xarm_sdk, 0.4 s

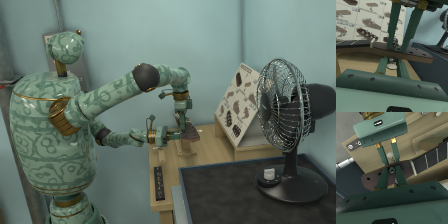R 532 -140 216, 0 0 -100, 43 90 -1, 21. L 534 -137 172, 93 -37 1, -37 -93 0, 24. Base. Camera 124 -1350 735, 26 91 -33, 95 -30 -9
right.set_servo_cartesian([532.4, -140.1, 216.1, -179.7, -0.1, 154.6])
right.set_gripper_position(165)
left.set_servo_cartesian([533.7, -137.5, 172.2, -19.4, -89.1, 177.6])
left.set_gripper_position(185)
base.move(0.0, 0.0, 0.0)

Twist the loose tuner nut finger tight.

right.set_servo_cartesian([532.1, -140.4, 216.4, -179.7, -0.4, 173.3])
right.set_gripper_position(2)
left.set_servo_cartesian([533.5, -137.5, 173.2, -14.4, -88.9, 172.7])
left.set_gripper_position(3)
